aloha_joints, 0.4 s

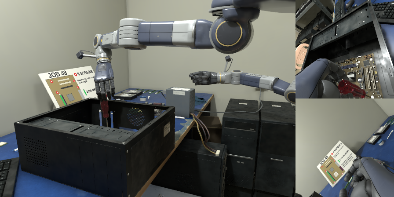R joints 36 39 -54 69 115 -46 4, 596 -29 226, -12 99 -5, 99 12 1, 8, tips 18 31 106, 18 63 108, 7 44 74, -10 40 66, -21 39 60. L joints 38 91 -99 29 85 -114 144, 528 468 191, 8 -12 -99, 91 -39 12, 23, tips 15 -29 124, 21 -68 125, 4 -66 125, -13 -62 121, -28 -65 109. Torso joints 669. Base. Camera -417 693 411, 88 -40 -24, -42 -91 -2
[0.655, 1.583, -1.730, 0.510, 1.486, -1.981, 2.521, 0.24, 0.015, -0.029, 0.124, 0.021, -0.068, 0.125, 0.004, -0.066, 0.125, -0.013, -0.062, 0.121, -0.028, -0.065, 0.109, 0.625, 0.677, -0.949, 1.197, 2.013, -0.810, 0.064, 0.08, 0.018, 0.031, 0.106, 0.018, 0.063, 0.108, 0.007, 0.044, 0.074, -0.010, 0.040, 0.066, -0.021, 0.039, 0.060, 0.669, 0.000, 0.000, 0.000]

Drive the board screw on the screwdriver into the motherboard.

[0.655, 1.579, -1.731, 0.509, 1.482, -1.974, 2.516, 0.08, 0.020, -0.066, 0.107, 0.020, -0.042, 0.114, 0.005, -0.053, 0.120, -0.013, -0.063, 0.121, -0.028, -0.066, 0.109, 0.624, 0.677, -0.949, 1.196, 2.014, -0.810, 0.063, 0.08, 0.018, 0.030, 0.106, 0.018, 0.063, 0.108, 0.007, 0.044, 0.074, -0.010, 0.040, 0.066, -0.021, 0.040, 0.060, 0.669, 0.000, 0.000, 0.000]
